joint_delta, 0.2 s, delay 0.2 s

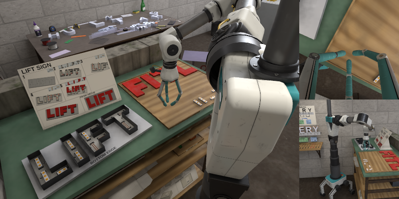R joints 44 108 -70 130 -97 62 -28, 236 -419 933, 0 0 -100, -60 -80 0, 21, tips 0 -17 200, 15 8 199, -15 8 200. Torso joints 434. Base. Camera 98 352 1549, 23 -76 -60, -96 -27 -3

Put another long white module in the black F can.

R501676347484567346286501t500501500i501500500m500500500 B500500500
